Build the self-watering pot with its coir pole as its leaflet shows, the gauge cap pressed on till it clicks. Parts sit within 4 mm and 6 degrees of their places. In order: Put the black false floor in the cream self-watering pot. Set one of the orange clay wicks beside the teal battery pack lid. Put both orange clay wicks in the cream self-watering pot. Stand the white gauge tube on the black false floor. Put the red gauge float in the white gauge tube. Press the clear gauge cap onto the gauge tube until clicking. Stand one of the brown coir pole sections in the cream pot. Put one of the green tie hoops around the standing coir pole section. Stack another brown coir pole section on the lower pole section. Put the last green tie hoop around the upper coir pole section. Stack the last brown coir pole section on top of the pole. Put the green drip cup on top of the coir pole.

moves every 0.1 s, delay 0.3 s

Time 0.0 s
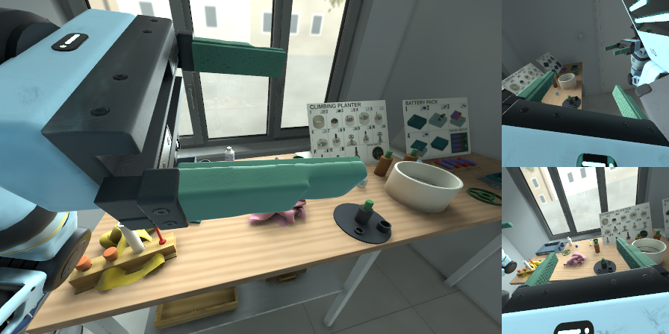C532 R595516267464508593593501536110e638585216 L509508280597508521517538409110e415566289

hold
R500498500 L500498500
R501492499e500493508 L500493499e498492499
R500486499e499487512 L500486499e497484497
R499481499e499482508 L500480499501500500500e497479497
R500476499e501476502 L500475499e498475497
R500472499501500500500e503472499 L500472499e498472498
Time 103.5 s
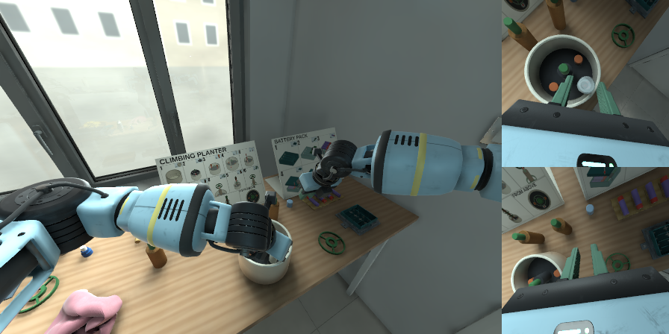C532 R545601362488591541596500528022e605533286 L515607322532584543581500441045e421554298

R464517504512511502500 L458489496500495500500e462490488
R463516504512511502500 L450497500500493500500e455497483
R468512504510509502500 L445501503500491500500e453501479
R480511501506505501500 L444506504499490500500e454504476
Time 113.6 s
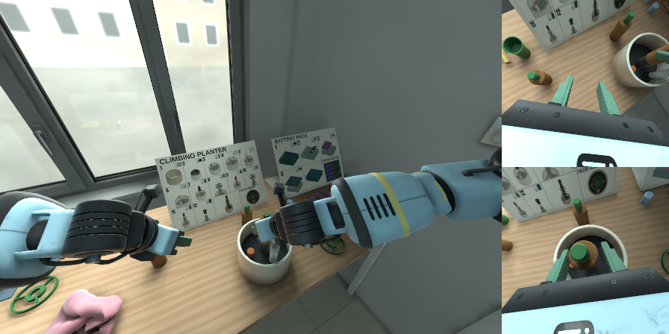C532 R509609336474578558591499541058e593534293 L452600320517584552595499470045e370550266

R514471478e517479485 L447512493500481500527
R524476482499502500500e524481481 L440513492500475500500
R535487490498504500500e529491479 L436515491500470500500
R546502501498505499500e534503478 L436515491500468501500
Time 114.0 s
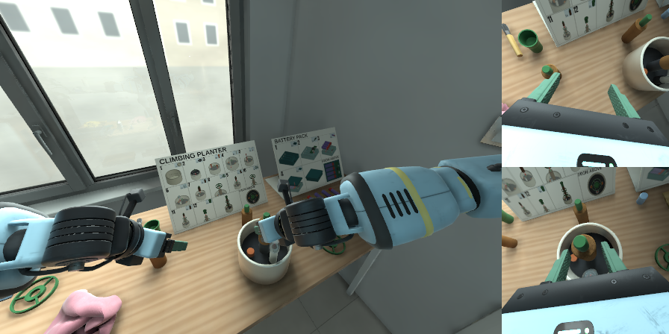C532 R511601331474578558591500541058e597530290 L441603318511584553598499481098e365551258

R551513510498507499500e536511478 L436514490500467501500
R551520516498508500500e530514480 L438513490500466501500
R550524517498509499500e525517483 L438515489500465500500
R549524518498509499500e522516484 L437514489500466500500
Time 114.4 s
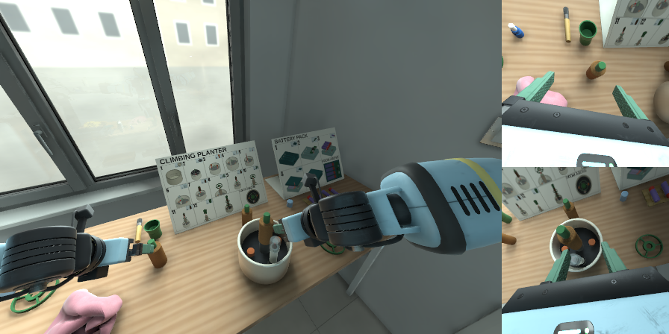C531 R526596327478579558593500537058e610526281 L413609314487584553597499525110e357554242

R548525518498509500500e519515486 L436514488499467501500
R548527518498508500500e518523485 L437515488499469501500e500501494
R544530516498507499500e514526489 L441518490500472500500
R537531514499507499500e509520493 L446520492501476500500
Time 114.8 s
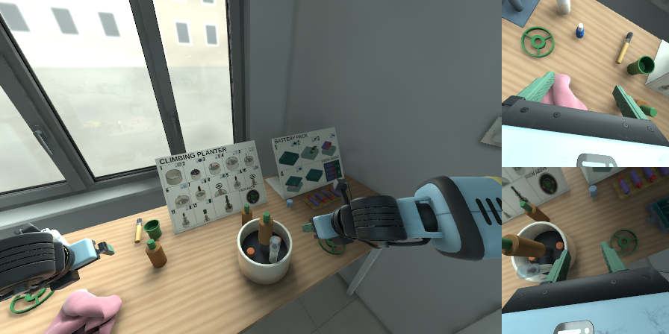C532 R545604333485580557597500526058e622533273 L389614309465584542576499565110e355554231

R526529510500505500500e503514498 L455522494500482501500
R514524505500503500500 L472519498500489501500
R506516502 L486513500500495500500
R502507501 L494506501500498500500
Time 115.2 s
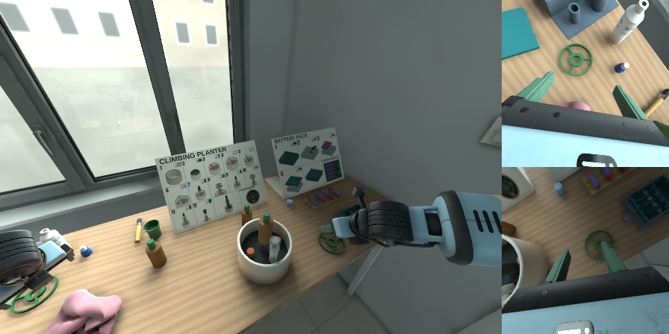C532 R567618341492582556599500513058e628543268 L359623304449584520535499594110e354554227

L498502501
L500501500
L500501500500500500500
hold
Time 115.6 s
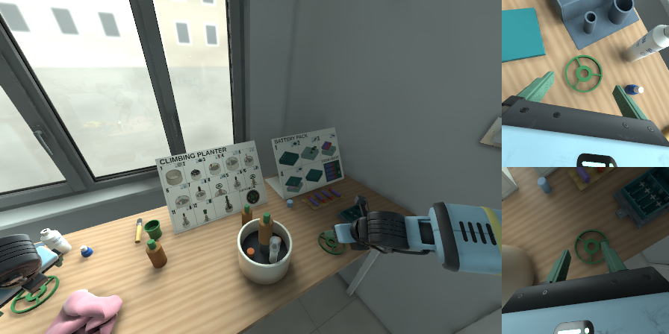C532 R571626343494582557599500511058e628546268 L351629303447583514525500597110e354555229

hold
hold
L496507501
L490515502
L486522503
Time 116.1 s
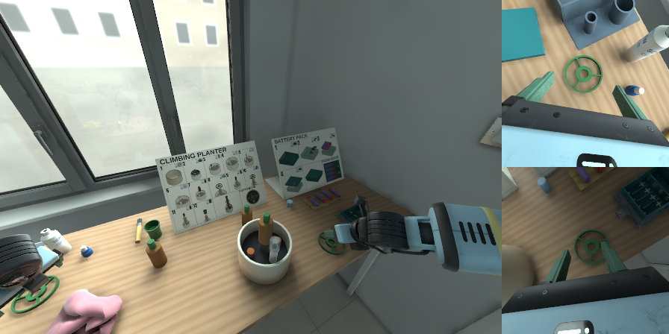C532 R571626343494582557599500511058e628546268 L350630303447583514524500597110e354555229

L484525504
L487520503
L492512502
L496505501500500500500
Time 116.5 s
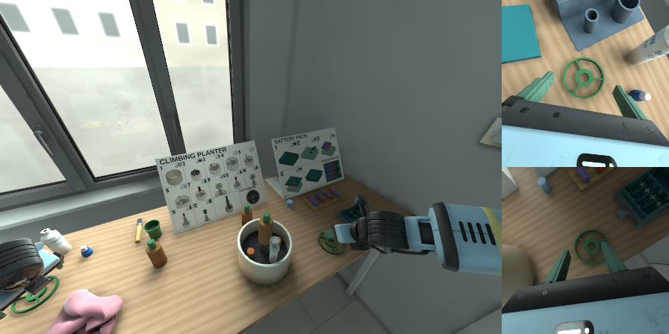C531 R571626343494582557599500511058e628546268 L347636304446583514524500597110e355556231

L499502500
hold
L500500500500500500460
L500500500500500500460
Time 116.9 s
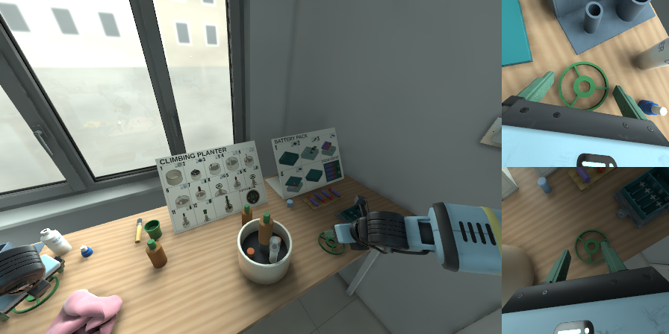C532 R571626343494582557599500511058e628546268 L343642305447583513524500597110e355558233

L500500500500500500460
L500500500500500500460
L500500500500500500490
L500500500500500500490
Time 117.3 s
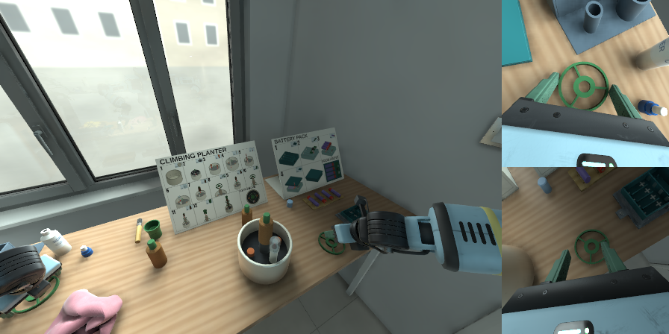C532 R571626343494582557599500511058e628546268 L343642305447583513524500597090e355558233

L500500500500500500490
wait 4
L501491500
L502479500
L508466501500502500500
L516457502500505500500
L528455504500506500500
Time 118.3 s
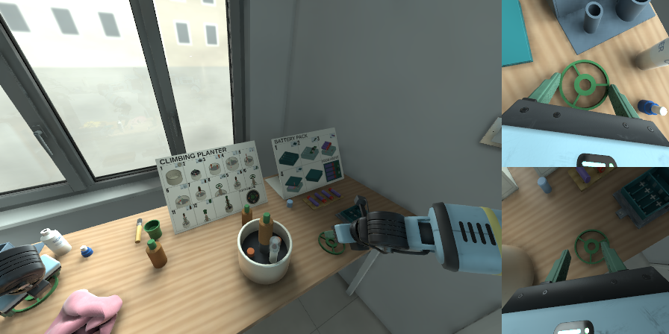C532 R571626343494582557599500511058e628546268 L343641305447583513524500597089e355557233

L540460506500507500500
L549467507500508500500
L554475507499509500500
L558481508499510500500
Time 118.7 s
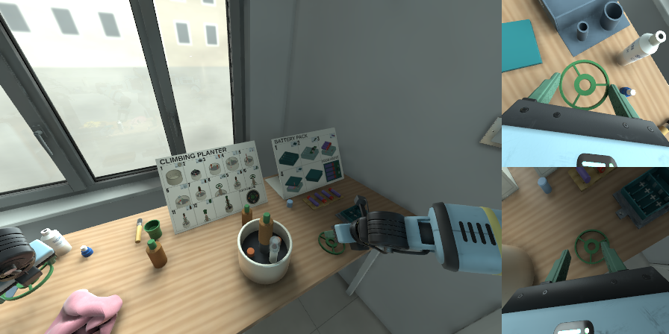C531 R571626343494582557599500511058e628546269 L350623306448584517530500595089e354554228

L560485509500511500500
L560488508500511500500e511496536
L560489508499512500500e514496539
L560488508500512500500e518498541
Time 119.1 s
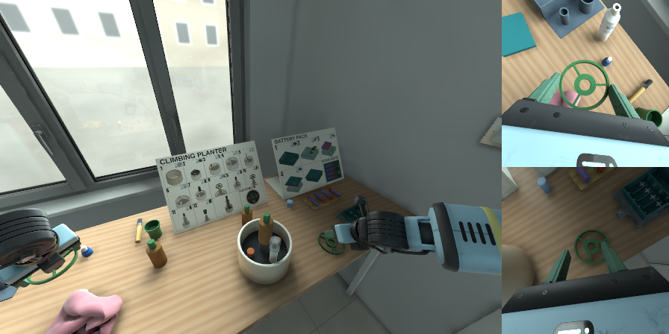C531 R571626343494582557599500510058e628546268 L374611310450583524544500590089e356554235

L560489507500512499500e521497541
L560488508500512499500e526496543
L561488508500512500500e530496544
L561489508500513500500e533495542
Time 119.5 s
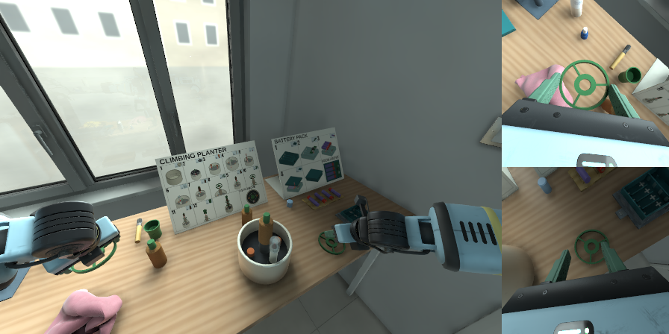C531 R571626343494582557599500510058e628546268 L400605313455583532559500581089e362552252

L560489508500513500500e536494539
L561488507499513499500e542485537
L560488507500512499500e544482533
L560489507500511500500e545475529
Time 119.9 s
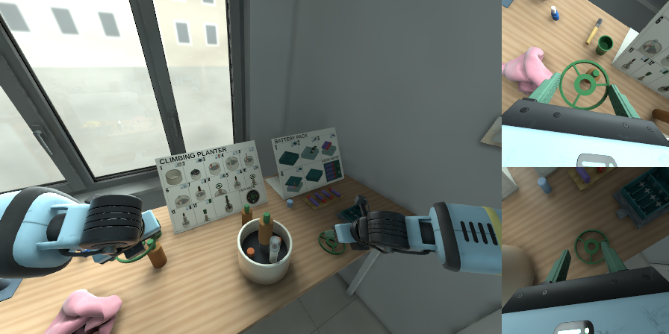C532 R571626343494582557599500510058e628546268 L424600316461583539571500570089e375550271

L561488507500511500500e550477526
L561488507500511500500e547484521
L561489507500511499500
L560487507500510499500
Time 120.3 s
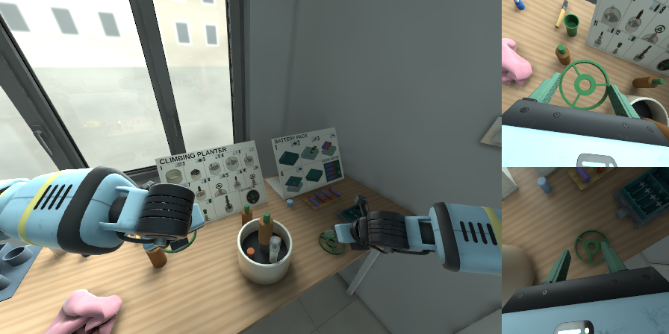C532 R571626343494582557599500510058e628546268 L454595321470584546585500553089e394542287

L559489506500509499500
L556489506501507499500
L549490506501506500500
L536492505500504500500
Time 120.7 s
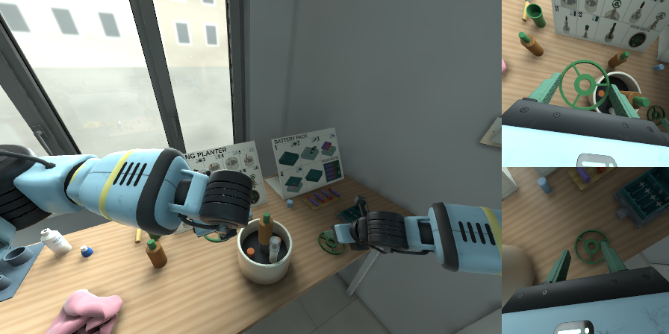C531 R571626343494582557599500511058e628546268 L478591324477584550591500541089e416538296

L521495503500502499500
L510498502
L504499501501501500500
Le502495499
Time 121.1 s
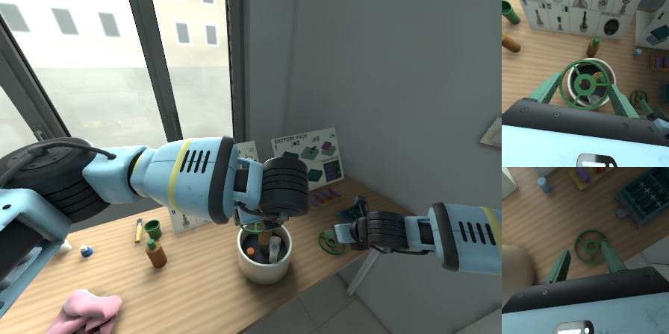C532 R571626343494582557599500510058e628546268 L502586327482584552595501531089e435536298

hold
hold
hold
hold
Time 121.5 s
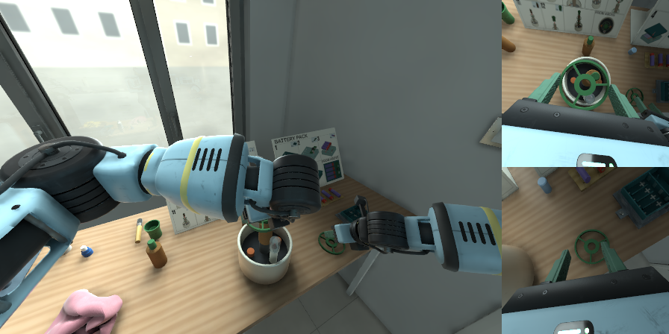C532 R571626343494582557599500511058e628546268 L505585327483583553595500530089e438535298

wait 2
L504501507500502500500
L507503515500504500500
L508507518500505500500
L508509516500505500500
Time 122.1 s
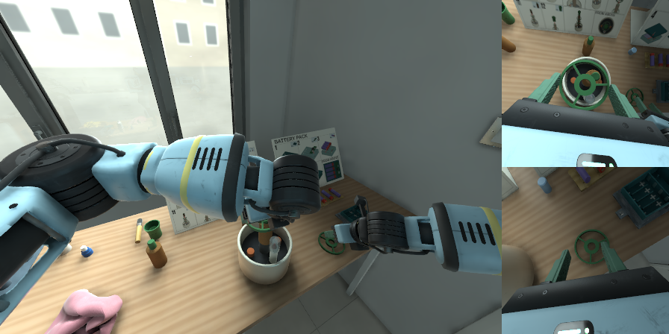C532 R571626343494582557599500511058e628546268 L505585327483583553595500530089e438535298

L505510509
L502509503500501499500
L500508500
L499507500
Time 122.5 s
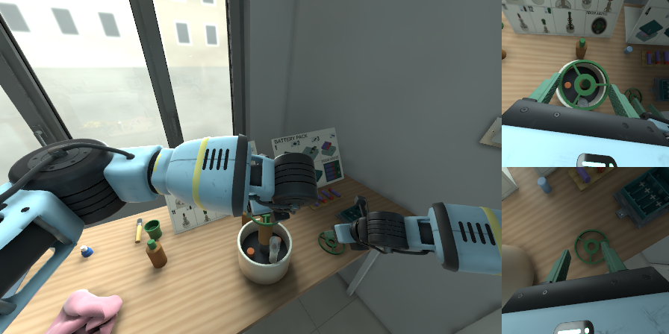C532 R571626343494582557599500511058e628546268 L509588334487584553597501523089e439537298

L500505500
hold
hold
hold
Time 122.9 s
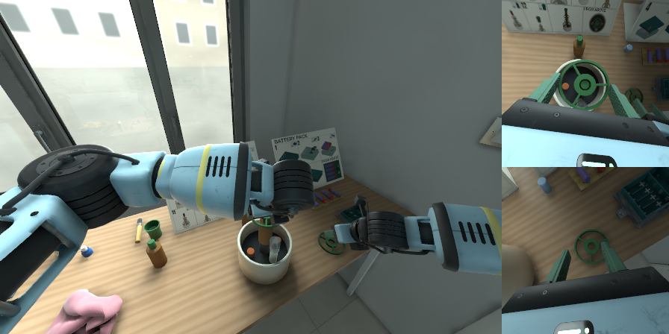C531 R571626343494582557599500511058e628546268 L509592335488584553597500522089e439539298

L499506500
L499513500
L499514500
L500510500
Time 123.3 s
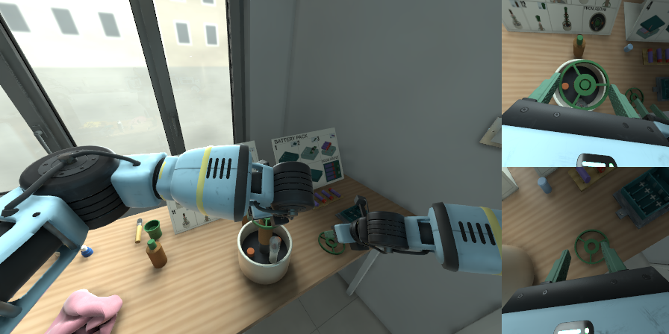C532 R571626343494582557599500511058e628546268 L509592335488584553597500522089e439540298

L500505500
hold
hold
hold
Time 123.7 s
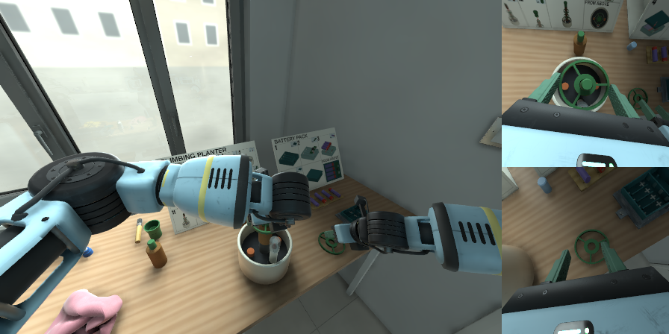C532 R571626343494582557599500511058e628546268 L509597335488584553597500523089e439543299

L500501500500500500519
hold
hold
hold
L501496497
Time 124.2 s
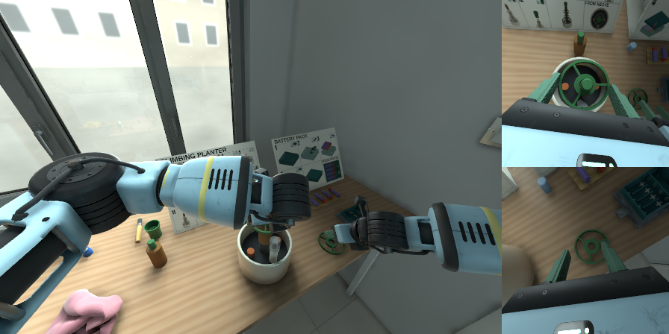C531 R571626343494582557599500511058e628546268 L509597335487583554597500523097e439543299

L502489493
L501480487499500500460
L496474481
L484478480
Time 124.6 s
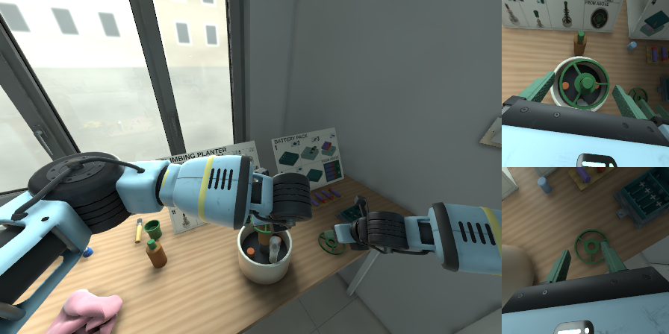C532 R571626343494582557599500511058e628546268 L509596334488584554597500522108e439542299

L467488482500501500500
L454500487499502500500
R499500500 L448510492499502500500e447501493
L445517495499502500500
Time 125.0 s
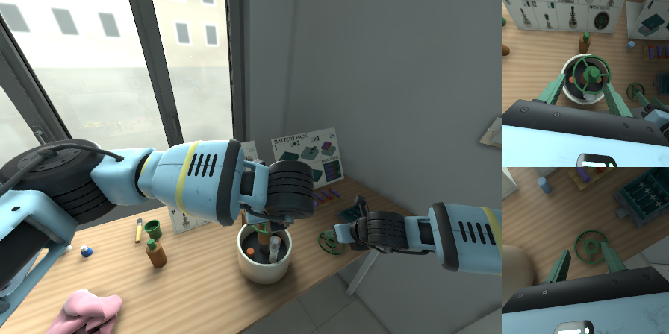C531 R571626343494582557599500511058e628546269 L504587326488584553598500522068e436537298

L446518496
L446519497499502500500
L446520497
L446520497499502500500e447510470
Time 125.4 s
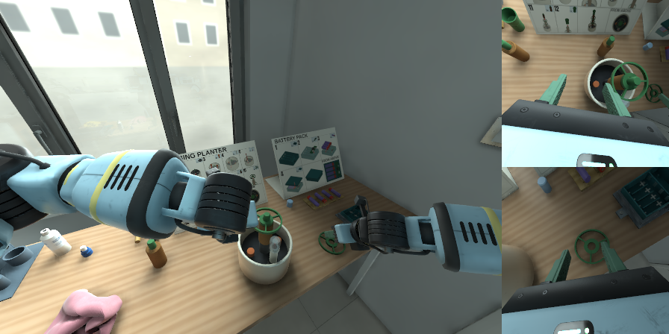C532 R571626343494582557599500511058e628546268 L481591322490584553598500519068e413537294

L446519497499502500500e450509465
L446519497499502501500e451511461
L446520497499502501500e455512457
L448519498e461511456
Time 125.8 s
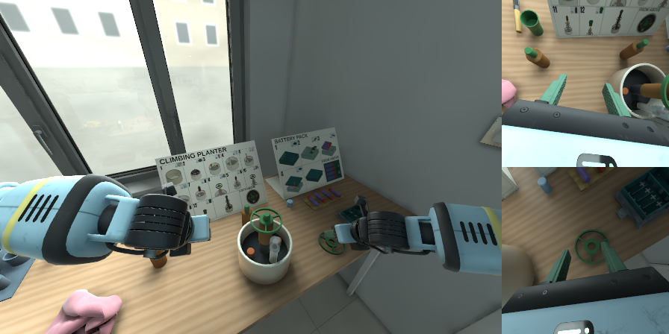C532 R571626343494582557599500511058e628546268 L457600321492585552599499516068e389543283

L453516498500501500500e468509457
L463513497e477507465
L475508498
L487505500
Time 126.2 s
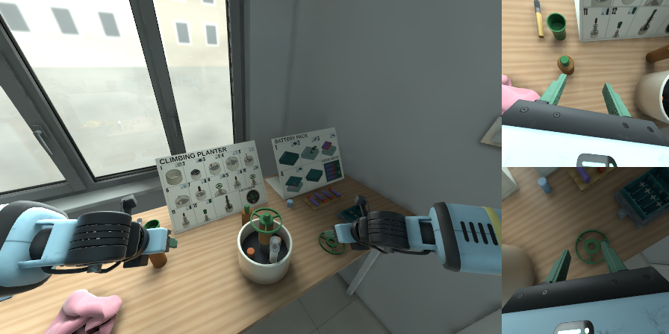C531 R571626343494582557599500511058e628546268 L434608319493586551599500513068e369548265

L493502501500500500500
L497501500
hold
hold
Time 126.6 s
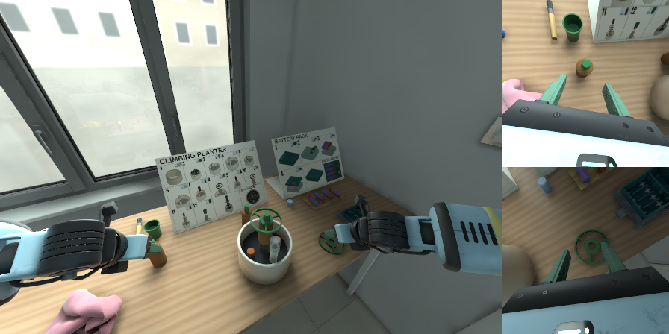C531 R571626343494582557599500511058e628546268 L424611318494586551599500513068e362550253

hold
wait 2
L500507505
L499515510
L498526517
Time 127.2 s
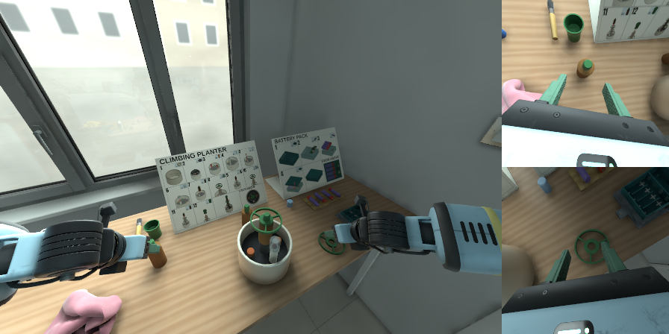C532 R571626343494582557599500511058e628546268 L424612318494586551599500513068e362551252

L498533521500501500500
L498532519e509509514
L498526516
L499518512501500500500
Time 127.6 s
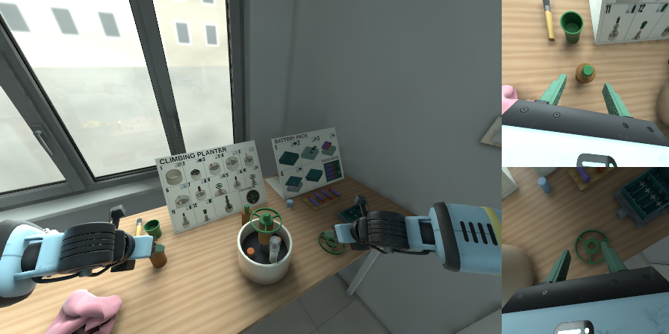C531 R571626343494582557599500511058e628546268 L424618323494586551599500513068e363553255

L499513507
L499506503
hold
hold
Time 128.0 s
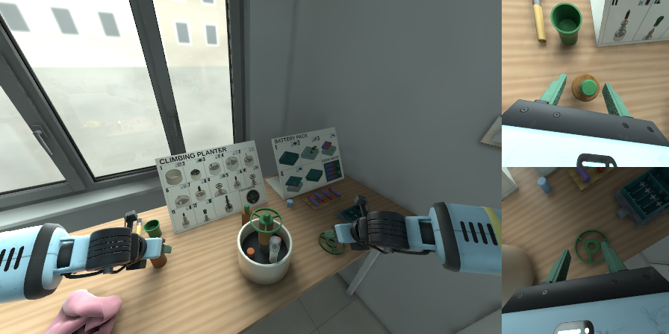C532 R571626343494582557599500511058e628546268 L423630330494586551599500512068e366557260

L501500500500500500460
L500500500500500500460
L500500500500500500460
L500500500500500500460
L501500500500500500490
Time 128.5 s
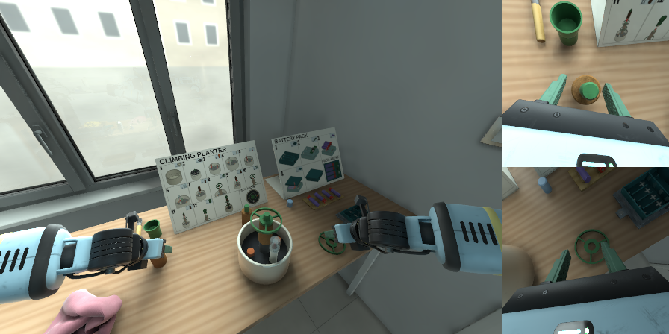C531 R571626343494582557599500511058e628546268 L423632331494586551599500512068e367558261

L500500500500500500490
L500500500500500500490
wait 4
L500491500
L501481500500501500500
L506468500500503500500
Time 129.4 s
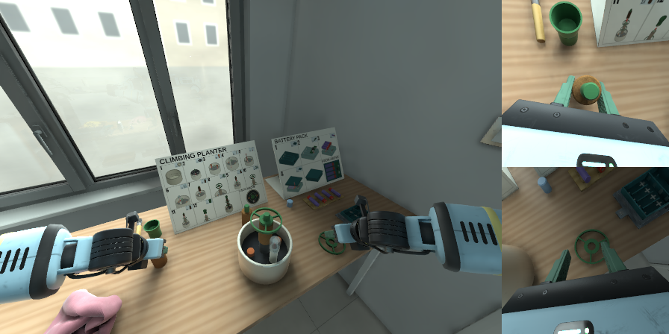C532 R571626343494582557599500511058e628546268 L423632331494586551599500512040e367558261

L513458499500505500500e501482501
L524454499500507500500e506479508
L535455498499509500500e511480515
L544460497499511500500e516482521
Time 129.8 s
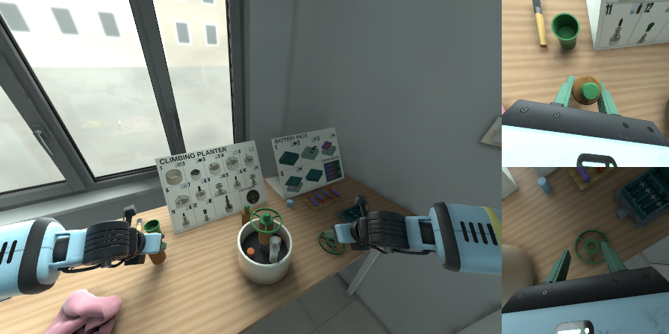C532 R571626343494582557599500511058e628546268 L424623331495585552600500510040e366555260

L549465497500512500500e520482524
L552471496500512500500e525484527
L555474496500513500500e528486528
L555478496500513500500e531485527
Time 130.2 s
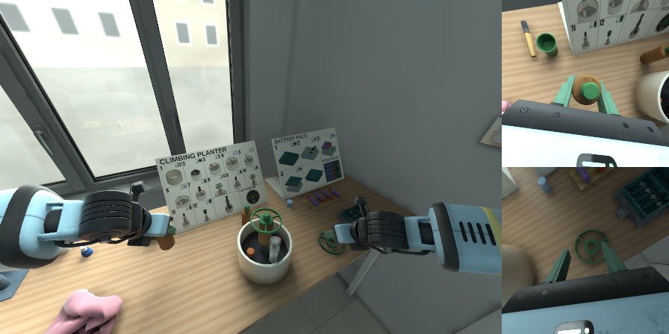C531 R571626343494582557599500511058e628546268 L438604330502586551600500496040e370546266

L556478496500513499500e533485525
L557478496500513499500e537485524
L557479496500513500500
L557479495501512500500
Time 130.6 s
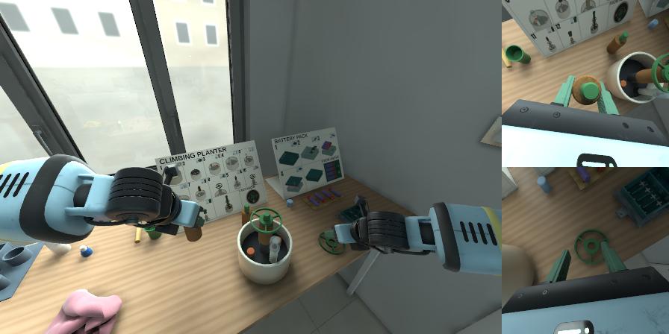C532 R571626343494582556599500510058e628546268 L462592328511586550597501477040e383539278

L555479495501511499500
L552481496500509499500e541489514
L546483497500507500500e537487510
L533487497500505500500
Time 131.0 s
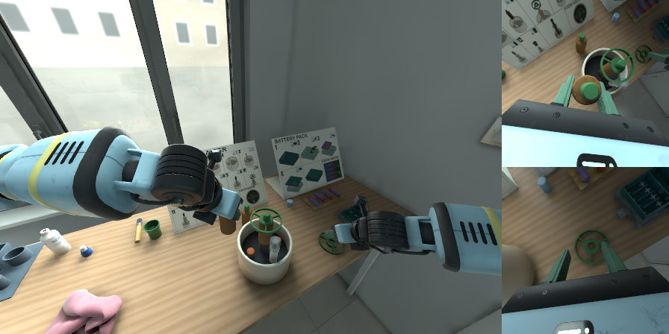C532 R571626343494582557599500510058e628546268 L487583327521586547591501459040e400533288

L519492498
L509496499500501499500
L504499499
hold
